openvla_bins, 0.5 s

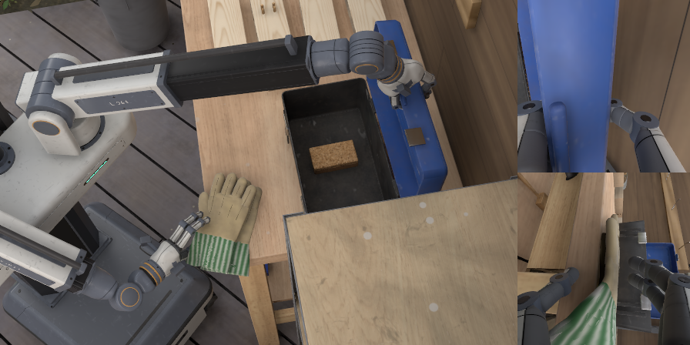R -136 133 1773, 67 -60 44, 2 -58 -82, 60, tips 0 -39 145, 12 38 146, -12 38 146. L 349 -165 1559, 61 23 76, 76 -42 -49, 10, tips 0 -2 144, 12 -29 145, -12 -29 145. Camera 2496, -8 -48 -88

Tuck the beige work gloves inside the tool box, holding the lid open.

130 137 123 127 126 132 64 128 144 125 128 116 126 128 116 126 128 128 128 128 128 128 1 128 129 129 128 128 128 128 128 128
